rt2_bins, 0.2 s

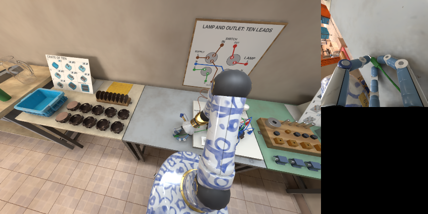R 335 118 18, -26 57 -78, 16 -77 -62, 22, tips 0 -20 146, 16 7 145, -17 10 147. Base. Head 12 52. Camera 14 166 717, 61 12 -78, 20 -98 0

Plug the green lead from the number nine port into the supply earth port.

0 128 128 127 128 127 128 233 128 133 128 125 126 128 131 126 128 128 128 128 128 128
